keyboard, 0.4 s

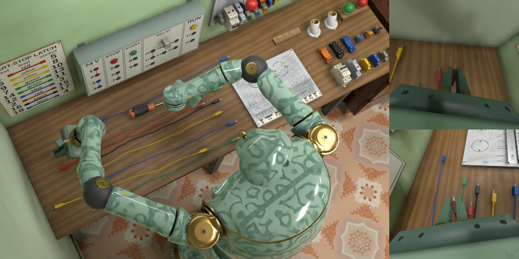R 174 1732 782, 44 74 51, 75 0 -66, 11. L -323 1732 514, -64 74 -21, -31 -1 95, 11. Base. Camera 2606, 9 94 34, 100 -10 0

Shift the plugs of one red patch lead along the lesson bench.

R> d41 f4 s78 e15 x11 L> d38 f6 s71 q5 x11
